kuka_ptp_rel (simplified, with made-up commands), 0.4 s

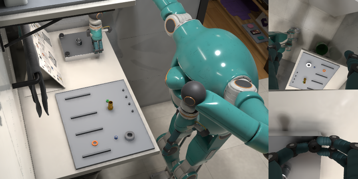R joints 28 112 -40 111 -77 61 109, 328 -504 36, 0 0 -100, 7 100 0, 12, tips 0 -15 128, 12 14 130, -12 13 131. L joints 112 96 -64 115 -58 109 66, 339 320 319, -1 0 -100, 96 26 -1, 126, tips 0 75 145, 12 -74 147, -12 -74 147. Torso joints 468. Base. Camera 849 885 1350, -33 -59 -74, -90 42 6

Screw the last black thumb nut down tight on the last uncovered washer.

R: PTP_REL {A1 -1.32, A2 0.73, A3 0.69, A4 0.39, A5 0.70, A6 -0.97, A7 48.79}
R: GRIP(0.0)
